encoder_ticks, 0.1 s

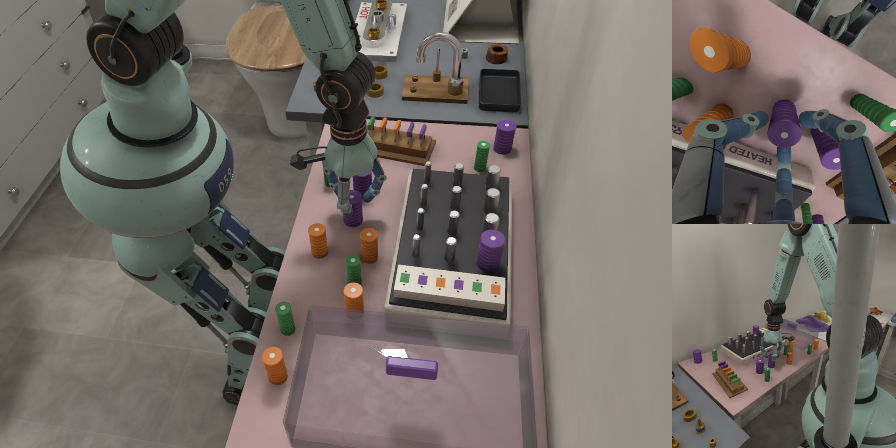R joints 11 24 129 3 19 -99, 344 -73 57, -1 0 -100, 8 100 0, 40, tips 0 -29 146, 24 14 146, -24 14 146. Torso joints 278. Base. Camera 499 -810 814, -17 65 -74, 98 18 -7
2173,2320,3520,2088,2269,917,40,0,-29,146,24,14,146,-24,14,146,278,0,0,2048

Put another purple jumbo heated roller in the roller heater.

2173,2330,3520,2090,2257,916,33,0,-27,146,20,12,146,-21,12,146,278,0,0,2048
